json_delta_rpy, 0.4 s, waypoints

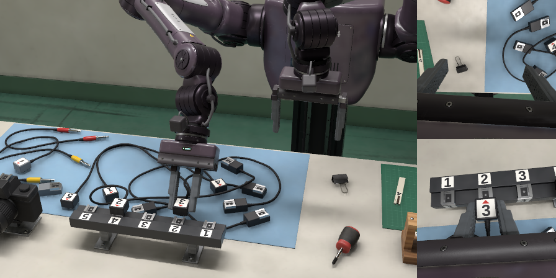R 669 -184 931, 66 4 -75, 5 -100 0, 29. L 511 27 1039, 0 0 -100, 0 -100 0, 110. Camera 1484 130 1633, -81 -25 -54, -28 96 -3

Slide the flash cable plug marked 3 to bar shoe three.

{"right": {"position": {"x": -7.3, "y": -28.2, "z": 0.0}, "rotation": {"roll": -0.1, "pitch": 0.0, "yaw": 0.0}, "grip": 0.00}, "left": {"position": {"x": 0.1, "y": -0.2, "z": -1.1}}}
